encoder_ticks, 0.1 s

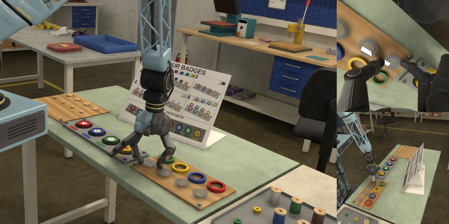R joints 39 42 15 126 -37 17 -97, 520 -219 24, 0 1 -100, -26 96 1, 42, tips 0 -35 175, 30 122 159, 0 30 178, -30 119 162. Torso joints 606. Camera -482 -787 615, 83 43 -34, 49 -87 9
2492,2526,2224,3476,1632,2240,941,42,0,-35,175,30,122,159,0,30,178,-30,119,162,606

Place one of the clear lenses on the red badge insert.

2502,2516,2234,3478,1637,2249,935,38,0,-34,175,30,119,162,0,28,178,-30,121,160,606
